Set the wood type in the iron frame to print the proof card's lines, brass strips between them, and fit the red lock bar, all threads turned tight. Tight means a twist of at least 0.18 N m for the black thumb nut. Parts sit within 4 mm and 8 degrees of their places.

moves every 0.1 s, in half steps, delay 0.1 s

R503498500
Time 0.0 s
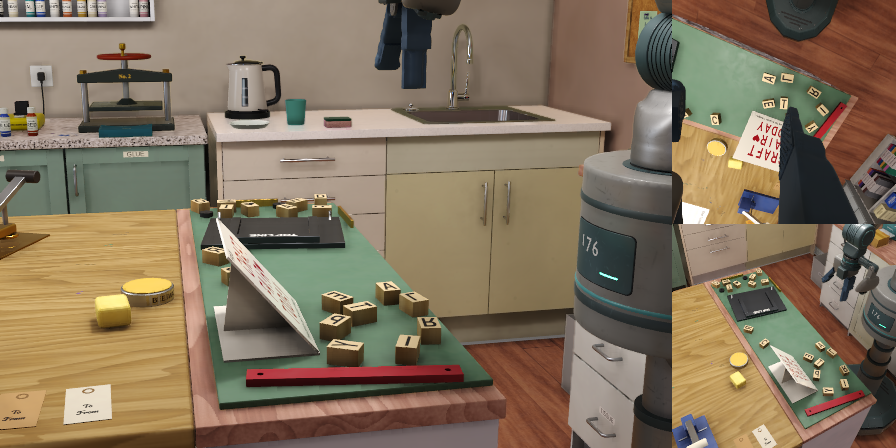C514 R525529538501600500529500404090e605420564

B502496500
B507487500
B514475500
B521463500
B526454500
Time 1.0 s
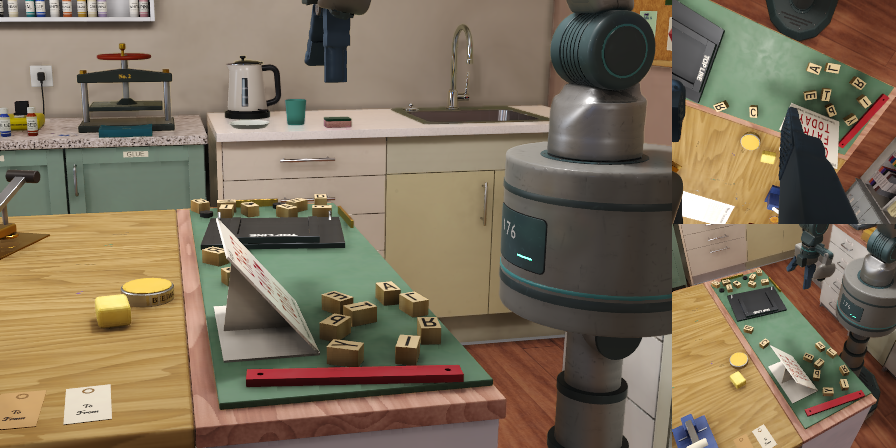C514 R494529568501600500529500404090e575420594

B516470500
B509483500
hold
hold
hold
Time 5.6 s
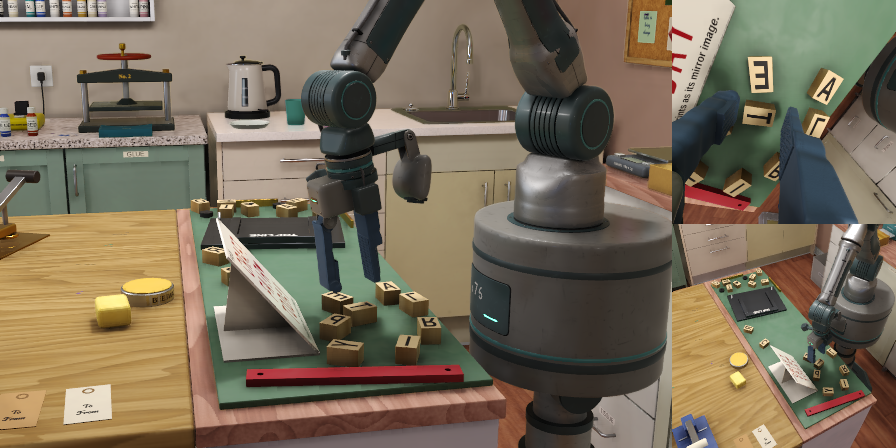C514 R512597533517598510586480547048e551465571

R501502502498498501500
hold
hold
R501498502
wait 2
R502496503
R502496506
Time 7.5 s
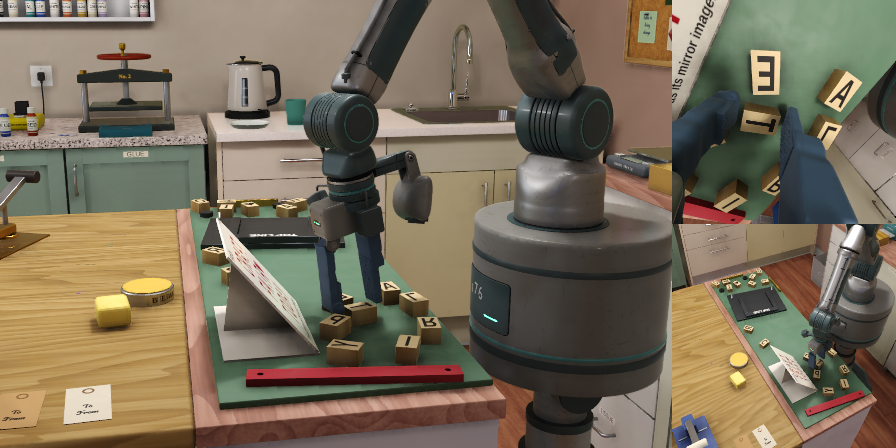C514 R512603532517598510586481547048e548468568

hold
hold
R501498502500498500488
hold
hold
hold
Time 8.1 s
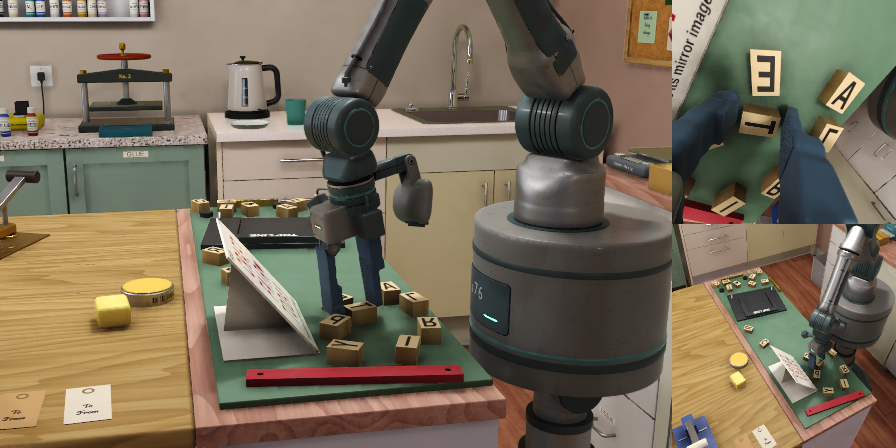C514 R512603532517598510586481548044e548468568

hold
R500498503498500501495
hold
hold
hold
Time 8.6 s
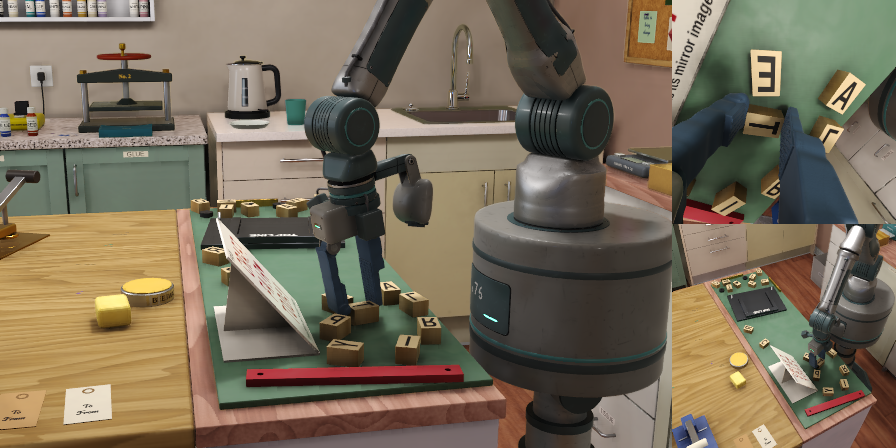C514 R512603533516598509586481548038e548468568

hold
R502488503
R502476503500502500500
R501456504
R500440510500506500500
R495434531500518500500
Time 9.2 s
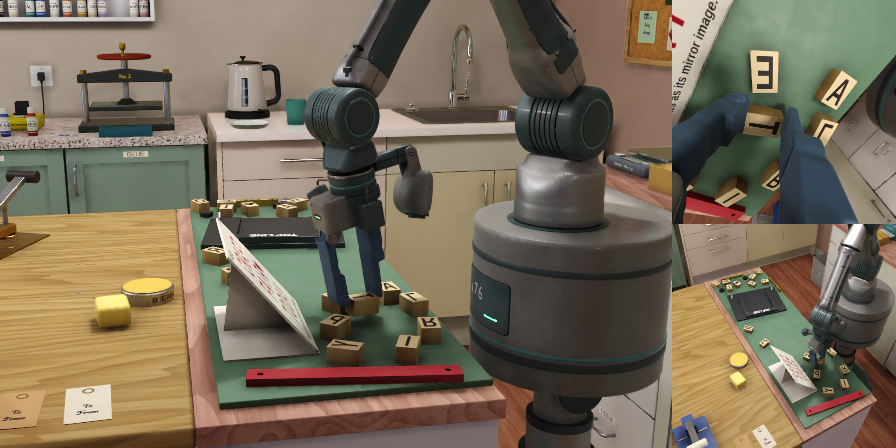C514 R512597533516598509586481547038e552464572

R489442556500532500500
R478464584499550498500
R470484607500564497500
R468496621502572499500
R467498624501576502500
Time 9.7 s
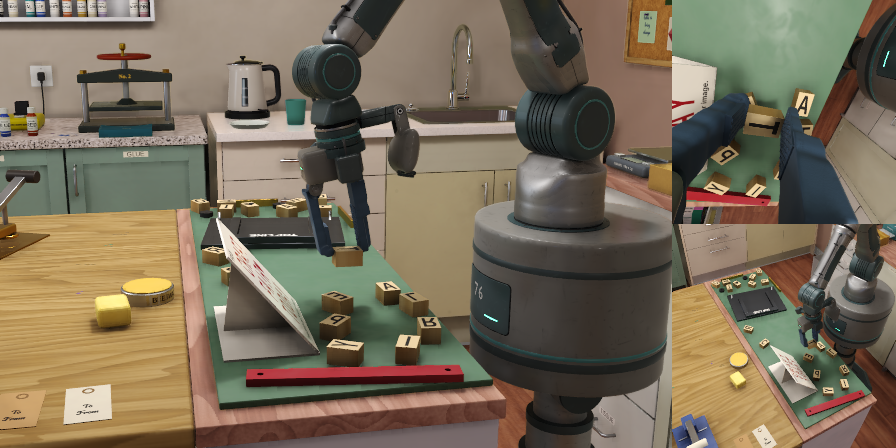C514 R506587553520598501598480507038e554458588

R469498625501578502500
R467498627503578500500
R467498627502578499500
R466498625503576500500
R466498625503576500500
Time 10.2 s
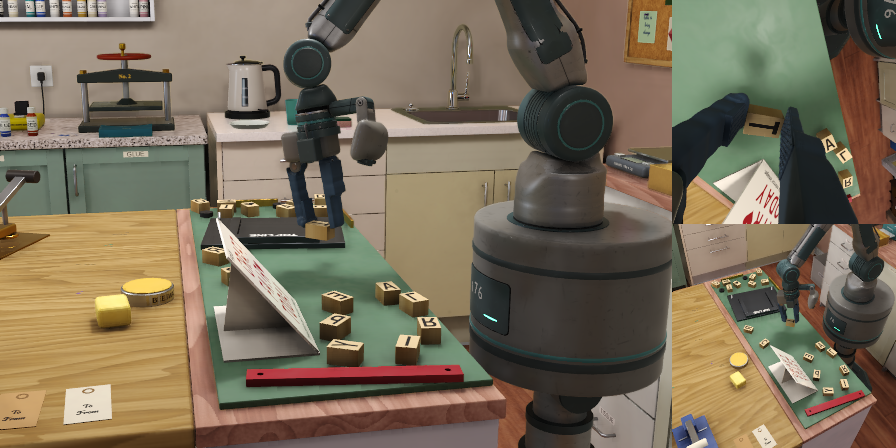C514 R497587586516598487578480441038e553456605

R467500624503578500500
R467506624501576502500
R468512618503572500500
R474520596503560500500
R481524572503546500500
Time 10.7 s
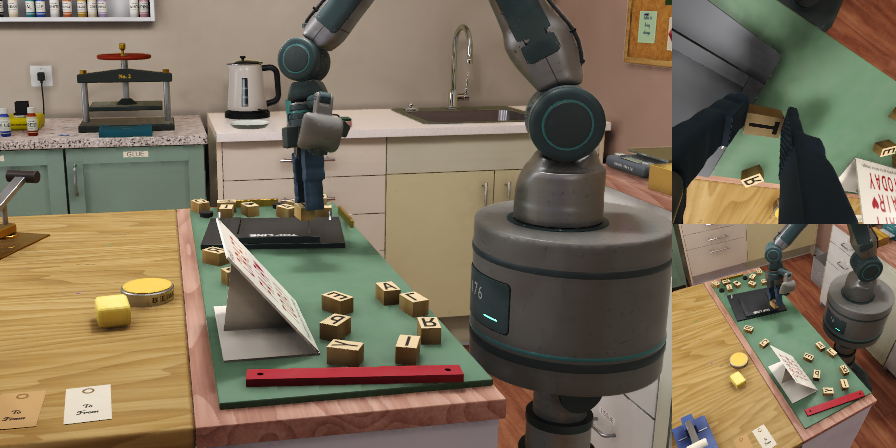C514 R488589618505598480522480405038e550458619

R488518541503528500500
R496508518503512500500
R501502504
hold
hold
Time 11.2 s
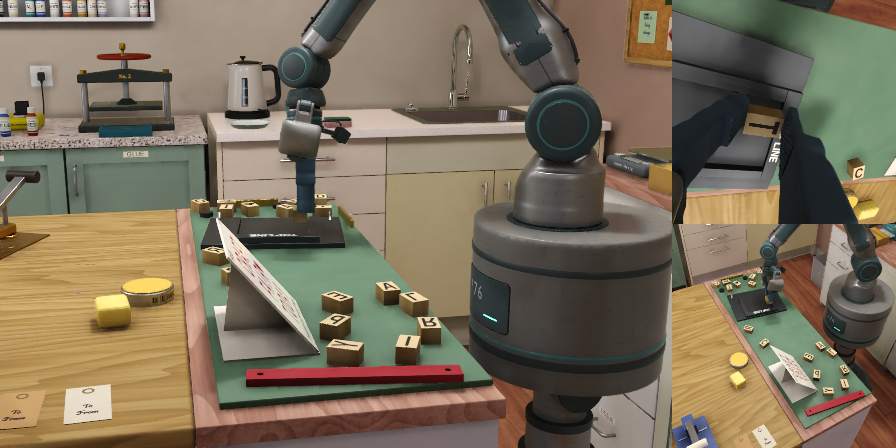C514 R486593626501598481505481402038e547459622

hold
hold
hold
R504498495
hold
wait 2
